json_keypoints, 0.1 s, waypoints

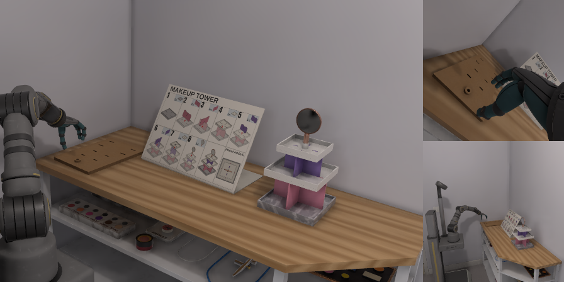R 520 380 109, 19 1 -98, 98 2 19, 60, tips 13 3 105, 18 76 106, 3 76 105. Base. Camera -521 -867 736, 78 51 -36, 57 -82 6
{"arm": {"points": [497.6, 378.6, 226.7, 480.9, 378.7, 101.3, 559.7, 380.6, 116.5], "thumb": [12.8, 2.9, 104.8], "index": [18.1, 75.8, 105.5], "middle": [3.3, 75.8, 105.4]}, "base": [0.0, 0.0, 0.000]}

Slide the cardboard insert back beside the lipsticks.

{"done": true}
